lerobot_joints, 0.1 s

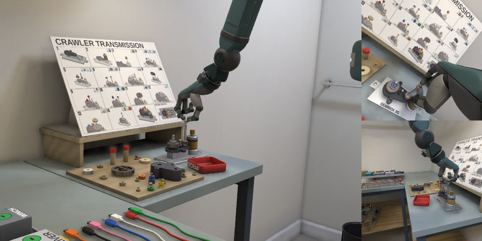R joints 18 55 105 -20 7, 614 -159 112, 6 6 -100, 92 -40 4, 3, tips 18 33 106, 19 59 108, 6 44 63. Torso joints 852. Base. Camera 125 1036 336, 39 -91 -17, -92 -40 5
{"j1.pos": 17.9, "j2.pos": 55.4, "j3.pos": 105.2, "j4.pos": -20.0, "j5.pos": 6.9, "grip.pos": 3, "thumb_x.pos": 17.9, "thumb_y.pos": 33.2, "thumb_z.pos": 106.5, "index_x.pos": 18.9, "index_y.pos": 58.6, "index_z.pos": 108.3, "middle_x.pos": 6.5, "middle_y.pos": 44.3, "middle_z.pos": 63.3, "t1.pos": 851.6, "forward.pos": 0.0, "left.pos": 0.0, "turn_left.pos": 0.0}

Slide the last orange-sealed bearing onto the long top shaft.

{"j1.pos": 17.9, "j2.pos": 57.9, "j3.pos": 103.9, "j4.pos": -21.1, "j5.pos": 6.9, "grip.pos": 0, "thumb_x.pos": 18.1, "thumb_y.pos": 38.3, "thumb_z.pos": 104.0, "index_x.pos": 19.7, "index_y.pos": 52.7, "index_z.pos": 105.3, "middle_x.pos": 6.5, "middle_y.pos": 44.3, "middle_z.pos": 63.2, "t1.pos": 851.6, "forward.pos": 0.2, "left.pos": 0.0, "turn_left.pos": 0.0}
